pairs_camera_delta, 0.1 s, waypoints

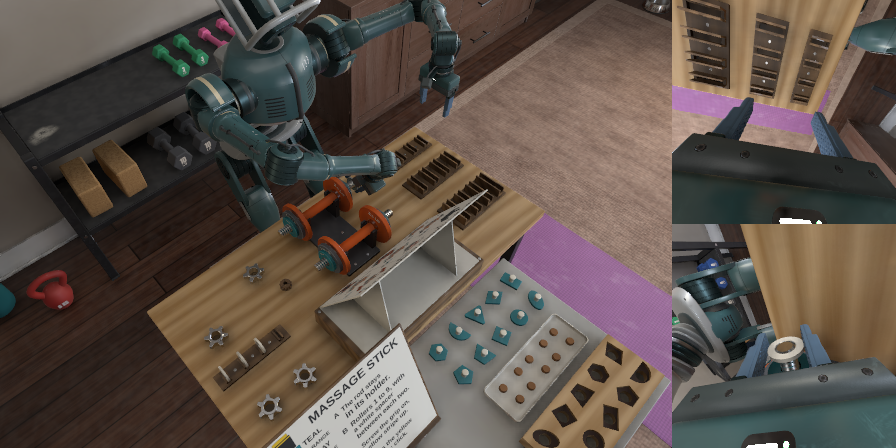R 57 -130 1535, -37 16 91, 56 83 8, 44. L 296 -357 1481, 3 61 79, -67 -58 46, 80. Base. Camera 1216, -3 -61 -79

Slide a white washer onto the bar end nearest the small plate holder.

R: position x=-18 y=+15 z=-11 rotation rx=-0.2 ry=+0.1 rz=-0.6 grip=-10 | L: position x=+1 y=+0 z=+0 rotation rx=-0.1 ry=-0.2 rz=+0.2 | base forward=+0 left=+0 turn_left=+0.0
